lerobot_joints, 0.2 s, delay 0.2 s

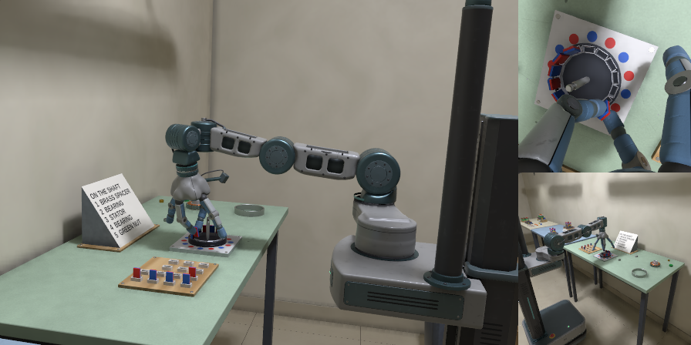R joints 79 -84 77 13 -60 102 -2, 575 -107 67, -8 -19 -98, 39 90 -21, 1, tips 0 -10 158, 102 0 154, 0 10 158, -102 0 154. Torso joints 568. Base. Camera 106 1176 456, 22 -96 -16, -97 -23 5
{"j1.pos": 79.2, "j2.pos": -83.8, "j3.pos": 76.8, "j4.pos": 12.6, "j5.pos": -59.5, "j6.pos": 102.4, "j7.pos": -2.4, "grip.pos": 1, "thumb_x.pos": 0.0, "thumb_y.pos": -10.3, "thumb_z.pos": 157.6, "index_x.pos": 102.0, "index_y.pos": 0.0, "index_z.pos": 153.7, "middle_x.pos": 0.0, "middle_y.pos": 10.1, "middle_z.pos": 158.4, "ring_x.pos": -101.9, "ring_y.pos": 0.0, "ring_z.pos": 153.5, "t1.pos": 567.7, "forward.pos": 0.0, "left.pos": 0.0, "turn_left.pos": 0.0}

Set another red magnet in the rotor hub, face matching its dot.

{"j1.pos": 77.9, "j2.pos": -82.4, "j3.pos": 78.6, "j4.pos": 11.7, "j5.pos": -63.7, "j6.pos": 102.3, "j7.pos": 1.8, "grip.pos": 0, "thumb_x.pos": 0.0, "thumb_y.pos": -4.0, "thumb_z.pos": 154.6, "index_x.pos": 101.6, "index_y.pos": 0.0, "index_z.pos": 153.9, "middle_x.pos": 0.0, "middle_y.pos": -0.1, "middle_z.pos": 153.3, "ring_x.pos": -102.0, "ring_y.pos": 0.0, "ring_z.pos": 153.5, "t1.pos": 567.2, "forward.pos": 0.1, "left.pos": 0.0, "turn_left.pos": 0.0}
